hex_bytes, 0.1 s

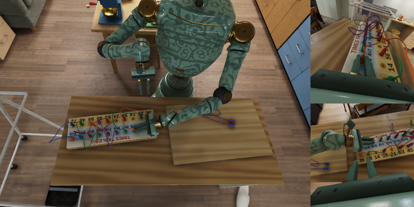R -20 769 462, 8 79 -61, -99 -1 -15, 25. L -64 912 313, -89 44 -15, -16 1 99, 13. Base. Camera 1849, 4 89 46, 100 -4 0

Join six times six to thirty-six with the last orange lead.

800800800800800800C6C800800800800800800FFF800800800
